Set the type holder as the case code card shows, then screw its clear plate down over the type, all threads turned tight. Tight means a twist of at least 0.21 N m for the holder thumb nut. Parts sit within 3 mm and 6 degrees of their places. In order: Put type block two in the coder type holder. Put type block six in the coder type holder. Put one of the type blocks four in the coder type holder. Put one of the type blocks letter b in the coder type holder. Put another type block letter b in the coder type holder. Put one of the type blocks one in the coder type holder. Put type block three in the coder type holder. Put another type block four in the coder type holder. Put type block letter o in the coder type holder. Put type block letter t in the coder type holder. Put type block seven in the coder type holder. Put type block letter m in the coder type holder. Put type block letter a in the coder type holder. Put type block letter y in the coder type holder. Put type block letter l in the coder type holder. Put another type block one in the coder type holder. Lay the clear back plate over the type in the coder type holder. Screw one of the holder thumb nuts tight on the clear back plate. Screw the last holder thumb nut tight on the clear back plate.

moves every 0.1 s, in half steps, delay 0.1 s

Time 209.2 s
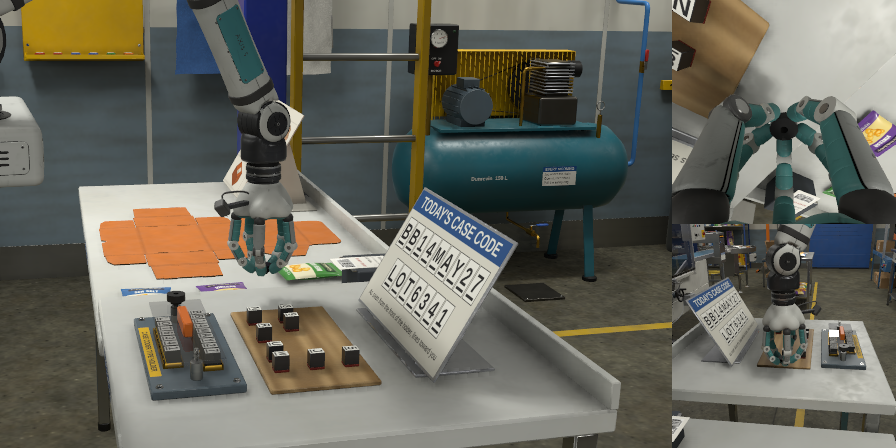C514 R473618671500600500504500600024t500480646i518494645m511516645r488516646l481494645e432468637

R477488382498454499500
R477488382498454499500
R477490382500454500500
R478490380500454500500
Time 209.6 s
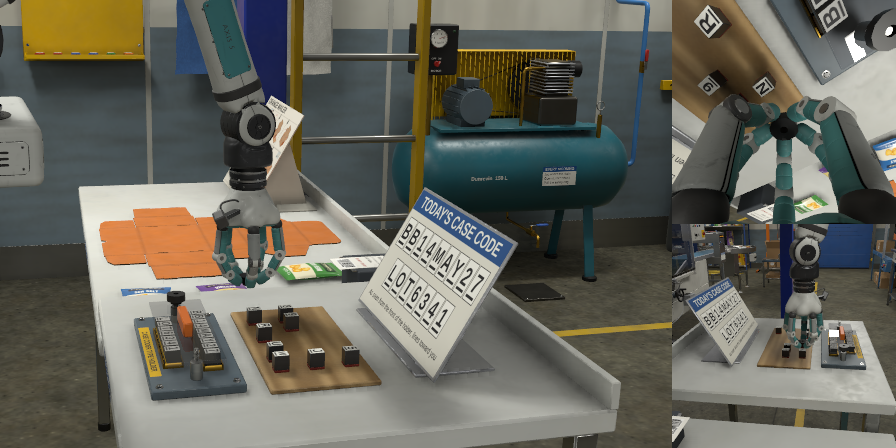C514 R468616645500600500470500596024t500480646i518494645m511516645r488516646l481494645e432460624

R478490380498454499500
R477488382498456499500
R475488381498456499500
R476490380500454500500
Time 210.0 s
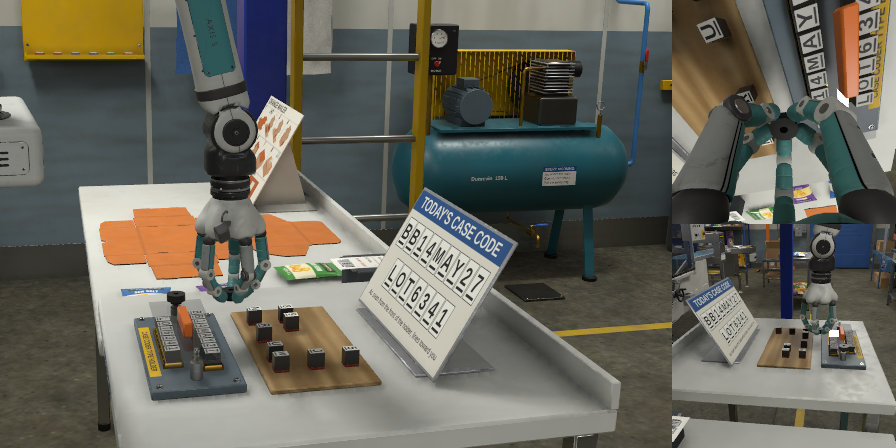C514 R463614620500600500441500581024t500480646i518494645m511516645r488516646l481494645e433454610

R478490380500454500500i488505493m494489493r507488493
R477490382498454499500
R479494389498456499500
R481500402498462499500
